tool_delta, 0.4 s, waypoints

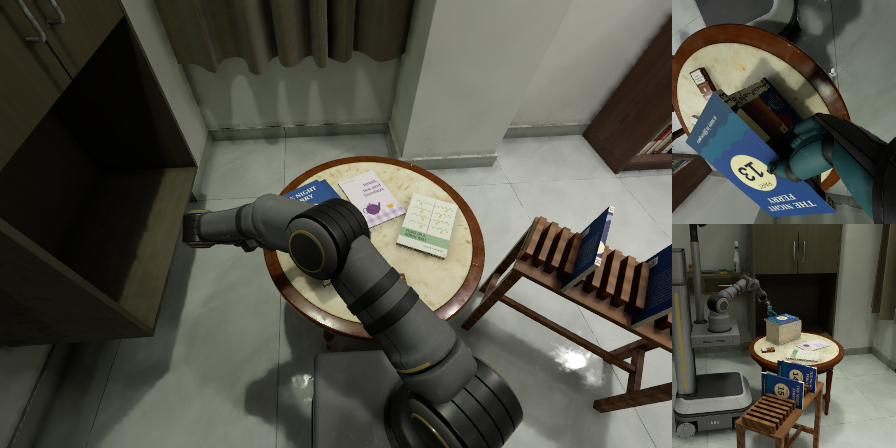R -98 612 443, 84 7 54, -6 100 -4, 11, tips 12 26 105, 20 51 105, 6 50 105. Base. Camera 1231, 0 80 60, 100 0 0

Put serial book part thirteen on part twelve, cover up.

R499500479500495500511t500495499i500506500m500506500
